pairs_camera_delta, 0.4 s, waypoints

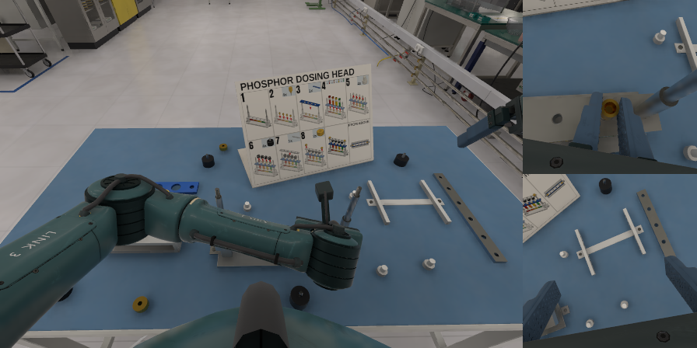R 399 -50 402, 8 27 96, 99 12 -12, 110. L 129 113 525, 18 2 98, 97 18 -18, 17. Base. Head 0 45. Camera 548, 0 -71 -70

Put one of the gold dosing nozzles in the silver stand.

L: position x=+0 y=+18 z=+17 rotation rx=+0.0 ry=+0.1 rz=+0.0 grip=-17
